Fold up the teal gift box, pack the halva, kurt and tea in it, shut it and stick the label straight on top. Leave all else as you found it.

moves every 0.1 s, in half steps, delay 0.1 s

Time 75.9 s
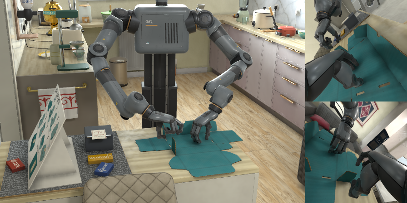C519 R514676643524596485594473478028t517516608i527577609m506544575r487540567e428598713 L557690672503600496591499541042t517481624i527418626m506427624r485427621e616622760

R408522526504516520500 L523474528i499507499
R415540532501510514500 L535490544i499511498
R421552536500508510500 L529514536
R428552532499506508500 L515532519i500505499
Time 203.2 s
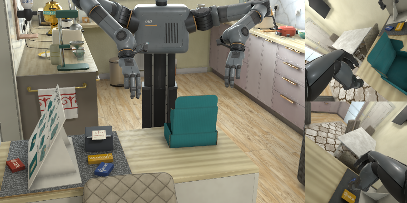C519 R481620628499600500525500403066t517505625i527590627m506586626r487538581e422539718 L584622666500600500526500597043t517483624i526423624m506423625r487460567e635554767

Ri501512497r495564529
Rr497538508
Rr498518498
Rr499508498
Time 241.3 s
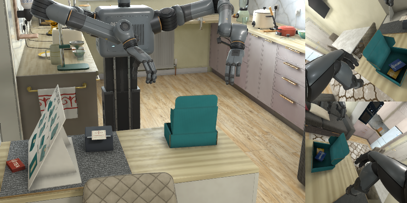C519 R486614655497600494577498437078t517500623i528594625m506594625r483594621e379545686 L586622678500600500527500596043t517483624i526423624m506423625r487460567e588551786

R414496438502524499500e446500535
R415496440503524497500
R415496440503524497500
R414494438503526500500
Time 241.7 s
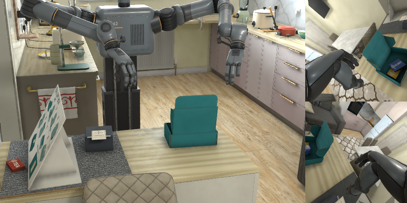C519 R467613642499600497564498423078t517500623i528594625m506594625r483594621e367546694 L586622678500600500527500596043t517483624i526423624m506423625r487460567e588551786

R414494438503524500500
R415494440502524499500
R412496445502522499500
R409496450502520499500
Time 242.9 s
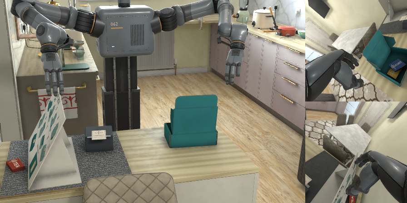C519 R401613612501600501523501403078t517500623i528594625m506594625r483594621e352548713 L586622678500600500527500596043t517483624i526423624m506423625r487460567e588551786

R407536474498512501500
R413548475500512500500
R418560478500512500500
R428562481500510500500
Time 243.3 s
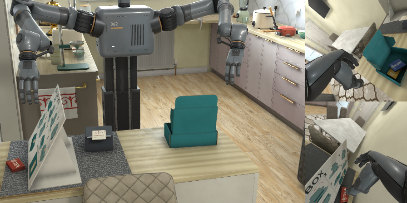C519 R383621608501600500515500401078t517500623i528594625m506594625r483594621e351550714 L586622678500600500527500596043t517483624i526423624m506423625r487460567e588551786

R457540488498506501500
R486512496
hold
R503496503
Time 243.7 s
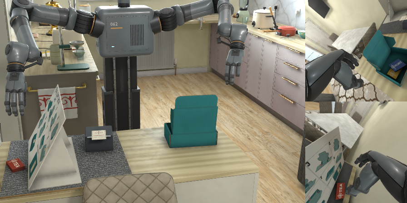C519 R375628606500600500512500401078t517500623i528594625m506594625r483594621e351551712 L586622677500600500527500596043t517483624i526423624m506423625r487460567e588551786

R500504503t500497500i500502500m500502500r500502500
R490540498500490503500t500492500i501508500m500508500r499508500e507502487
R481580495499480506500t500489499i501510499m500511499r499510500e513510472
R478596495499478508500
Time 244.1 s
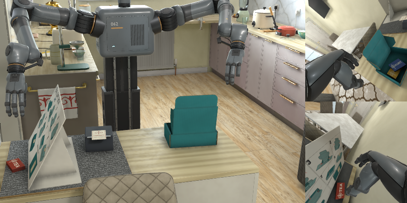C519 R374634606498600500517500401089t517494624i528600625m506599625r483599621e353552709 L586622678500600500527500596043t517483624i526423624m506423625r487460567e588551786

R478600498498478510500
R478596498496476508500t500499500i500501500m500501500
R478594498496476508500r500501500
R478594498496478508500
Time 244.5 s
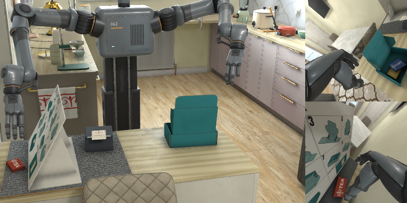C519 R368658604491600497536500407096t517488622i529605624m506605624r482604621e356560701 L586622677500600500527500596043t517483624i526423624m506423625r487460567e588551786

R479588496496480508500
R486554498498486504500
R494518499
hold
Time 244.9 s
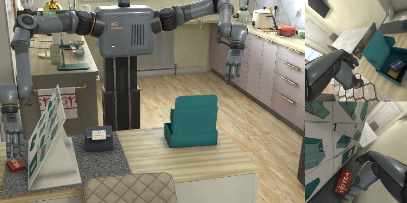C519 R365671604488599494545500411096t517489622i529604624m506605624r482605621e358569698 L586623677500600500527500596043t517483624i526423624m506423625r487460567e588551786

hold
hold
hold
R496524498
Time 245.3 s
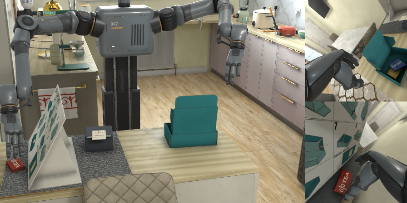C519 R365670604488599494545500411096t517489622i529604624m506605624r482605621e358569698 L586623678500600500527500596043t517483624i526423624m506423625r487460567e588551786

R492548499500502500500
R491558502
R493556501
R494556499
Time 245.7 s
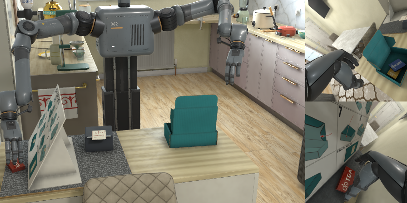C519 R363680604488599494545500411096t517489622i529604624m506605624r482605621e360578696 L586622677500600500527500596043t517483624i526423624m506423625r487460567e588551786

R497552500
R498532501
R500510500
hold
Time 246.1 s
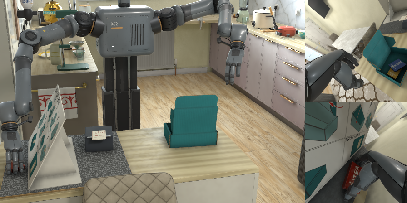C519 R363688604488599494545500410096t517489622i529605624m506605624r482605621e362585695 L586622678500600500527500596043t517483624i526423624m506423625r487460567e588551786

hold
Rt500505502i500497501m500496501r500497500
Rt500507501i500495500m500494500r500495500
Ri500495501r500495500
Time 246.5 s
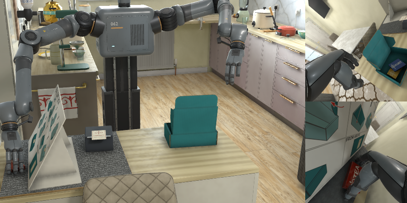C519 R363688604488599493545499410094t517493624i529603624m506603624r482602621e362585695 L586622678500600500527500596043t517483624i526423624m506423625r487460567e588551786

Rt500505500i499494500m500494500r500495500
Rt500505500i499492501m500494501r500495500
Rt500505500m500494501r500495500
Rt500505500i499491501r500495500
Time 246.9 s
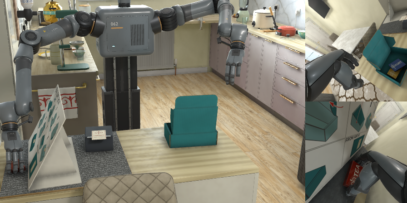C519 R363688603488599493544499410083t517499624i528600624m506597625r483596621e362585695 L586623678500600500527500596043t517483624i526423624m506423625r487460567e588551786

Rt500501500m500499500r500495500
Ri499492501r500495500
Ri499491501m500501500r500495500
Rr500495500
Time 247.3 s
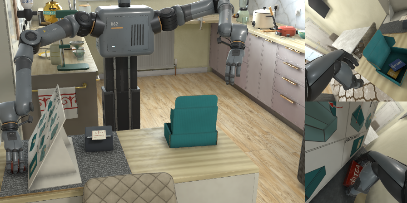C519 R363688603488599493544499410082t517499623i528598624m506597625r484590621e362585695 L586623678500600500527500596043t517483624i526423624m506423625r487460567e588551786

R497506505r500495500
Ri499491501r500495500
Rr500495500
Rr500495500
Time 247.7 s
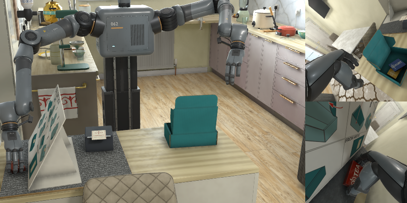C519 R363688603488599493544499410082t517499623i528597624m506598625r484584621e362585695 L586623678500600500527500596043t517483624i526423624m506423625r487460567e588551786

Rr500495500
Ri499491501r500495500
Rr500495500
Rt500502500i500496501r499508500
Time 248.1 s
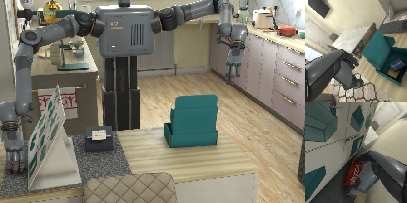C519 R363688603489599493544499410081t517499623i528596624m506598625r485578621e362585695 L586623678500600500527500596043t517483624i526423624m506423625r487460567e588551786

Rt500506501i499494501m500499500r499512500
Rt500510501i499491501m500497500r499511500
Rt500511501i499489501
Rm500496500
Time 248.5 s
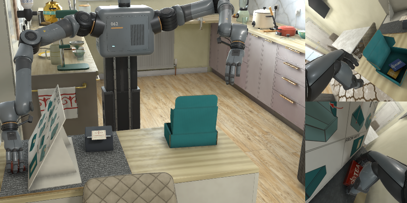C519 R363688603488599493544499410078t517503624i528596624m506598625r484590621e362585695 L586622678500600500527500596043t517483624i526423624m506423625r487460567e588551786

hold
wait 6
R496460501e496450495
R496414501e484414503
R497388497e478410518 Le500500500
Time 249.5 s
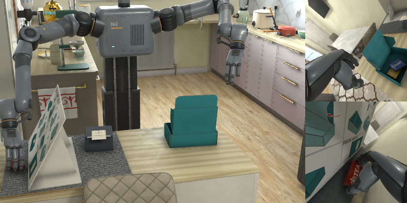C519 R362680603488599494545500410077t517502624i528594624m506597625r484590621e360575695 L586623677500600500527500596043t517483624i526423624m506423625r487460567e588551786

R503390503
R508390504
R515392506500498500500
R525396506500494500500
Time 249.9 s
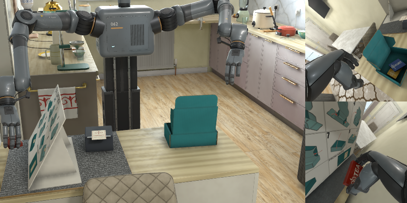C519 R364656604488599494545500411077t517502624i528594624m506597625r484590621e355560703 L586622678500600500527500596043t517483624i526423624m506423625r487460567e588551786

R535402508500490500500
R546406512501488502500
R553408514501488502500
R557410516502488499500
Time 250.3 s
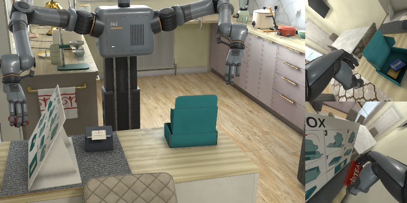C519 R374635606487599493552500415077t517502624i528594624m506597625r484590621e352553711 L586622677500600500527500596043t517483624i526423624m506423625r487460567e588551786

R559414516502486499500
R566420518500482500500
R575430519500480500500
R584446525502480499500
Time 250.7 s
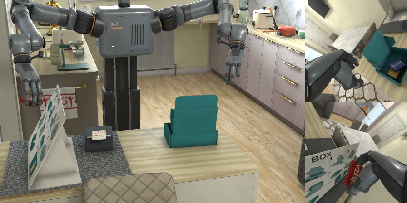C519 R391615611489599491564500423077t517502624i528594624m506597625r484590621e351550715 L586622678500600500527500596043t517483624i526423624m506423625r487460567e588551786

R591462530502478499500
R598478532500474500500e508488491
R599490533500474500500
R599496533500474497500
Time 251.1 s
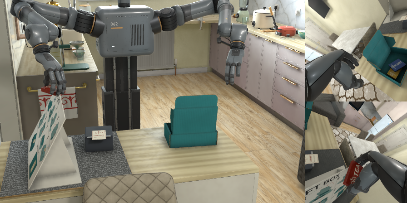C519 R413611618491599489578500437077t517502624i528594624m506597625r484590621e352548713 L586622678500600500527500596043t517483624i526423624m506423625r487460567e588551786

R600502535502474499500
R599500536500476500500
R597500540500478500500
R595500544500482497500
